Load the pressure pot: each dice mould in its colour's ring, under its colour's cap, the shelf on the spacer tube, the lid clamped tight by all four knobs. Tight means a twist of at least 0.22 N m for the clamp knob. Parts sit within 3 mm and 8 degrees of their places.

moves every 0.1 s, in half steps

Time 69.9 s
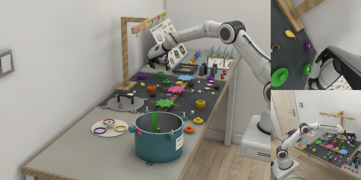C521 R536678795526583549411500546046t521520677i521613678m509562605r486557594l469555584e613596674

R499496494
hold
hold
hold
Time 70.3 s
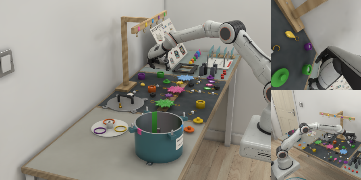C521 R536678794526583549411500546046t521520677i521613678m509562605r486557594l469555584e613595673

R500516498t500505500i500495500
R498534498t500511500i500489500
R498540498t500512500i500488500
R500526498t500511500i500488500
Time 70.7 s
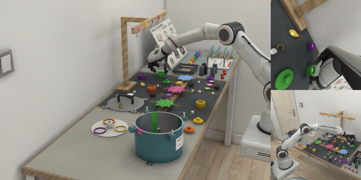C521 R535685794526583549411500546031t521530677i522602678m509562605r486557594l469555584e612597674

R502514498t500510500i500488500
Rt500510500i500489500
R500500498t501498500i500498500
Rt501504498i501495498m500500499r500500499
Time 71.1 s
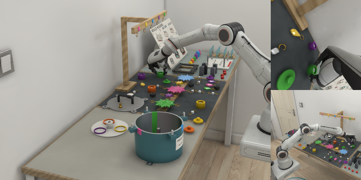C521 R535686794526583549411500546024t521534677i521596679m509562605r486557594l469555584e612598674

Rt502510497i502489496m500500496r500500496l501501497
Rt502516497i502485496m500499495l501501496
Rt502515497m500500495r500500496
Rm500500495r500500496l501501496
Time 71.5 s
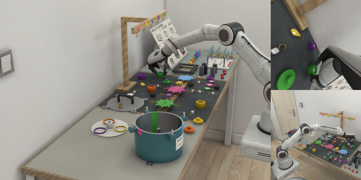C521 R536686794526583549411500546021t521535676i522594678m509561600r486557589l470556580e612598675

Rm500500495r500500496
Rm500500496r500501496l501501497
R502494498m500500496r500501496l500501497
R502470498m500500496r500501496l500501497
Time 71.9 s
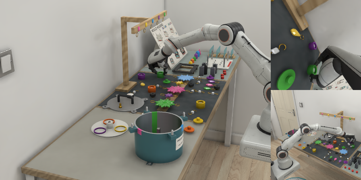C521 R536686794526583549411500546021t521536676i522595678m509562595r486558585l470558577e612598674

R501444496500498500500m500500496r500501496l500501497
R498432479
R495438454500496500500m500501497r499501497l500501498
R492448419500494498500
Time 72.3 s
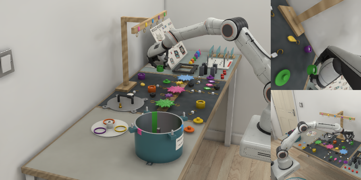C521 R535674790524583550410500544021t522536676i522595678m509562591r486559581l469559574e615591670

R491456390500492498500t501513497m500502498r499502498
R489464373498490500500
R487470369498490500500
R488474367498490500500
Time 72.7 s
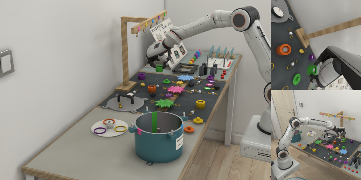C521 R532666764520583552407499537022t522536676i522595678m509564589r485560580l469559573e621576654

R488476365498488500500
R490478367496488497500
R490480365496488497500
R490480365496488499500
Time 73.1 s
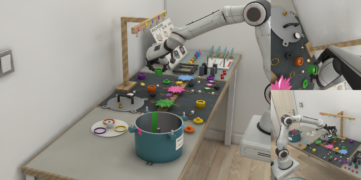C521 R530661732515582555404500527022t522536676i522595678m509564589r485560580l469559573e630567638

R490480365496488499500
R490482365498488500500
R490482364498486500500
R492482364496486499500
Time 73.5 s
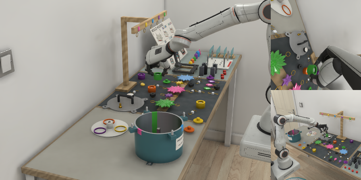C521 R527656703509582556401499517022t522536676i522595678m509564589r485560580l469559573e640562626

R492482366496488497500
R492484366496488497500
R492482364496486499500
R492482364496486499500
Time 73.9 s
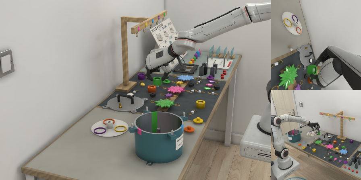C521 R526652674504582556400500507022t522536676i522595678m509564589r485560580l469559573e650560619

R494484368498486500500
R492484366498486500500
R492484364496486499500
R492486364496486499500
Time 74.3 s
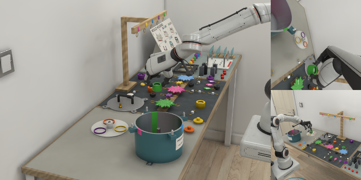C521 R524649645498582557400500496022t522536676i522595678m509564589r485560580l469559573e656560618

R494486368498486498500
R494486368496486497500
R494486366496486499500
R494488366498488500500
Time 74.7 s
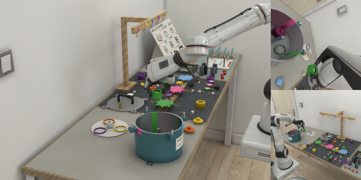C521 R523647620493582556401500487022t522536676i522595678m509564589r485560580l469559573e655560617

R494494368498488500500
R492506374496488499500
R493518391496490499500
R495534424498492500500
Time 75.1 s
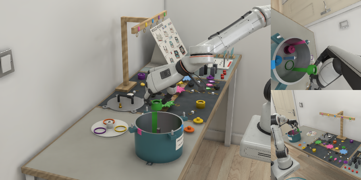C521 R521649591488582555402500479022t522536676i522595678m509564589r485560580l469559573e648561613

R496548456
R497556483
R499554496498498500500
R502536500
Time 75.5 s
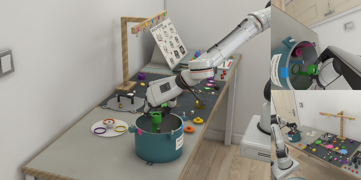C521 R520660588488583555403501478022t522536676i522595678m509564589r485560580l469559573e643562610

R502514500t500513497r500501499
hold
hold
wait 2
R502498502
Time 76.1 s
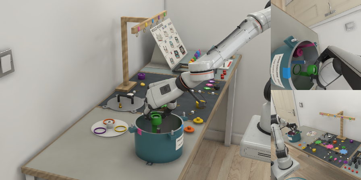C521 R520661587488583555403500477022t521536676i522595678m509564589r486561579l469559572e642562609

R503498505
hold
hold
hold
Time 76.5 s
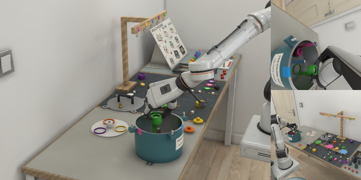C521 R521661588488583555403500477022t521536676i522595678m509564589r486561579l469559572e642562610

R502518502
R503538505
R503554505
R502556502498500502500
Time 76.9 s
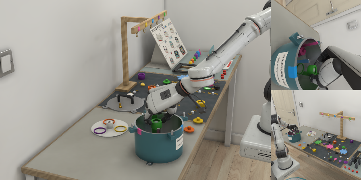C521 R521668588488583555403501477022t521536676i522595678m509564589r486561579l469559572e640562608

R502560500
R502556500
R502546500500500500500
R502530502
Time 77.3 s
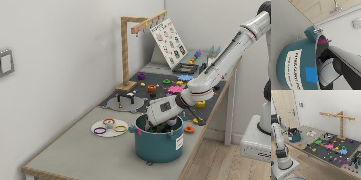C521 R521681588488583554403500478022t521536676i522595678m509564589r486561579l469559572e634564605

R502516502
R502504500
R502502502
hold
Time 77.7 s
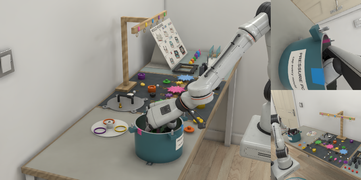C521 R521683588488583554403500478022t521536676i522595678m509564589r486561579l469559572e633565605

hold
Rt501510498i501489497
Rt500503499i500496499
Rt500499500i500501500
Rt500499500i500502500
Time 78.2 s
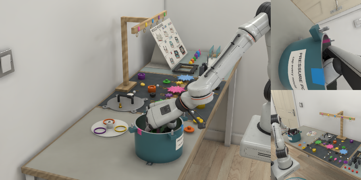C521 R521683588488583554403500478023t521535676i521596678m509564589r486561579l469559572e633565605

Rt500498500
Rt500498500i501502500
R502500502t500495500i500505500m500499503r500499502l500499502
Ri500506500m500499508l500500504
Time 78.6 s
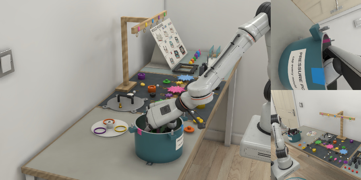C521 R521683588488583554403500478028t521532676i522599678m509563589r486560580l469559573e633565605

Rt501498500m500497510r500497509l501497507
Ri500502500m499498510r500498506l501498504
Rm499500508r500499504l502496505
Rm500501506r500500503l501498504
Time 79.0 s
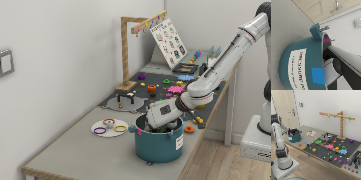C521 R521683588488583554403500478031t521530676i522604678m509561602r486558587l469556579e633565605

R502494500
R502468502t500500501r500500503l501500503
R502440502r500500503
R502418500r500500503l500501502
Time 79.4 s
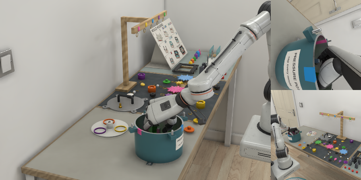C521 R521677588487583554403500477031t521530677i522604678m509562605r486558591l470555583e636563606

R502408500r500500503
R502408502
R501412506500502500500
R505424525498506502500
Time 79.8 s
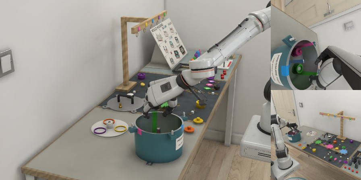C521 R521660589487583554403500478031t521530677i522604678m509562605r486558593l469556585e645561611

R509436549498512502500
R512452584496522501500
R513468609493530503500
R514488625494532501500
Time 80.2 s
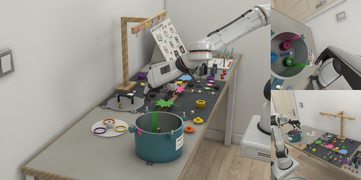C521 R523647602493585552401498490031t521530677i522604678m509562605r486558593l469556585e652560616

R513498629496532499500
R514508633498534498500
R514512633498534498500
R515514631501532496500
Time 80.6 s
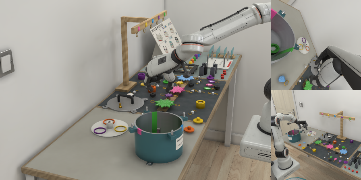C521 R526648633507588548401499517031t521530677i522604678m509562605r486558593l469556585e653560617

R514514633501532496500
R514516633502530498500
R514516633502530498500
R515516631503528496500
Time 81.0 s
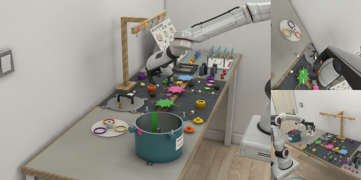C521 R529651657519588544407502536031t521530677i522604678m509562605r486558593l469556585e648561618

R516516634505528497500
R517516630504526499500
R517516632506524499500
R517516632507522497500
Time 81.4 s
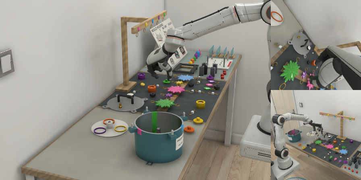C521 R533654686530587539416504555031t521530677i522604678m509562605r486558593l469556585e638562623

R517516630507522497500
R516516634506522499500
R517516630506520499500
R517516628508518500500
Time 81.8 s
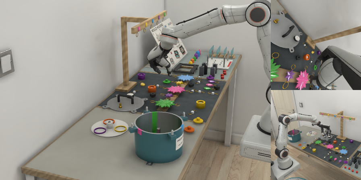C521 R537658717539586535428504570031t521530677i522604678m509562605r486558593l469556585e627567632

R517518628508518500500
R517520632510518500500
R517520632510516502500
R517526628510514502500
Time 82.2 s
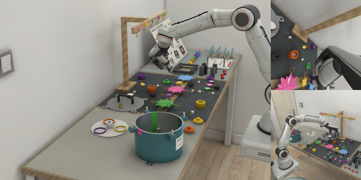C521 R541662745543584532439502579031t521530677i522604678m509562605r486558593l469556585e618574645

R517530622510514502500
R511540596510510502500
R508546565508506502500
R504550531506502501500
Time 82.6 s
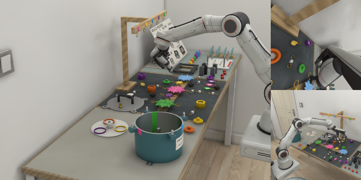C521 R544671766546583531446498584031t521530677i522604678m509562605r486558593l469556585e611583656

R502550511
R498534500
R498514498
hold
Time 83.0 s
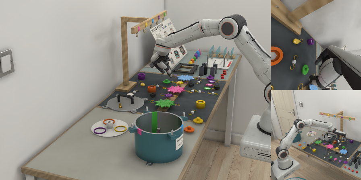C521 R544678767546583532446497584031t521530677i522604678m509562605r486558593l469556585e610586658

R500500498502500500500
hold
hold
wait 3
R503498496
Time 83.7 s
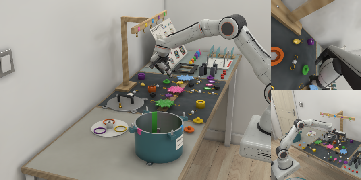C521 R543678767545583533446496584031t521530677i522604678m509562605r486558593l469556585e610586658

hold
R500498498
hold
hold
